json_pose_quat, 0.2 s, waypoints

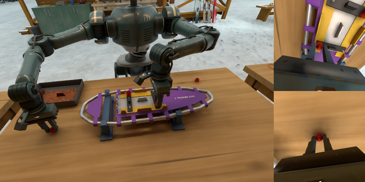R 538 -427 22, 1 1 -100, 15 -99 0, 23. L 524 43 107, 0 1 -100, -100 -4 0, 23. Base. Camera 917 -69 501, -77 5 -64, 10 99 -4
{"right": {"position": [0.538, -0.427, 0.022], "rotation": [0.002, -0.997, -0.075, -0.003], "gripper": 0.023}, "left": {"position": [0.524, 0.043, 0.107], "rotation": [0.001, -0.722, 0.692, 0.003], "gripper": 0.023}, "base": [0.000, 0.000, 0.000]}

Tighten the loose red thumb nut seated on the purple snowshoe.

{"right": {"gripper": 0.000}, "left": {"position": [0.525, 0.043, 0.108], "rotation": [0.001, -0.320, 0.948, 0.004], "gripper": 0.000}}
